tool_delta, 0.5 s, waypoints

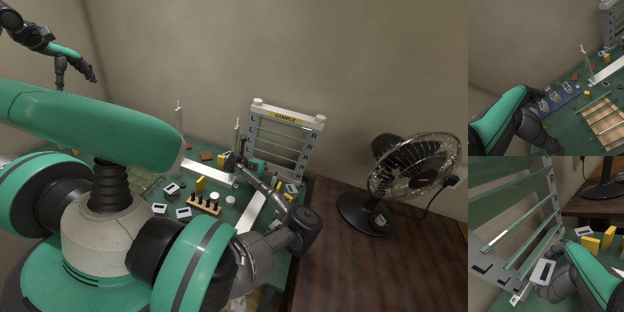R 157 642 771, 2 63 77, 99 11 -11, 44, tips 15 17 124, 24 75 125, 6 78 125, -10 40 61, -21 39 55. L -478 310 703, 0 100 0, -39 0 -92, 96, tips 15 12 123, 21 -106 124, 4 -106 125, -13 -107 122, -28 -104 102. Base. Camera 721, 6 62 78, 99 -10 0

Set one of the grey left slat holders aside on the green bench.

R507505422525496479485t503538487i498481495m500477493r500501496l500501497 L500501500500500500500 B500500500
